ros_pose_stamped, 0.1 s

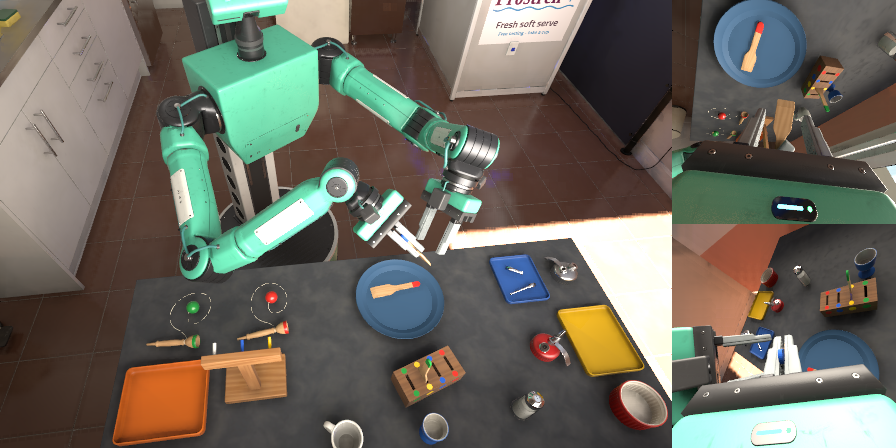R 754 -76 245, 76 33 -56, 2 -88 -48, 3. L 754 -21 223, 18 -54 -82, 95 -12 28, 52. Camera 992 -497 896, -47 41 -78, 64 76 1
right_pose: {position: {x: 0.7536, y: -0.0764, z: 0.2454}, orientation: {x: -0.878, y: 0.095, z: -0.409, w: 0.231}}
right_gripper: {position: 0.0034}
left_pose: {position: {x: 0.7543, y: -0.0213, z: 0.2234}, orientation: {x: 0.740, y: 0.603, z: -0.108, w: 0.278}}
left_gripper: {position: 0.0518}

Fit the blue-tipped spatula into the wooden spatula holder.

right_pose: {position: {x: 0.7700, y: -0.0974, z: 0.2345}, orientation: {x: -0.897, y: 0.100, z: -0.387, w: 0.187}}
right_gripper: {position: 0.0000}
left_pose: {position: {x: 0.7551, y: 0.0054, z: 0.2318}, orientation: {x: 0.741, y: 0.602, z: -0.107, w: 0.278}}
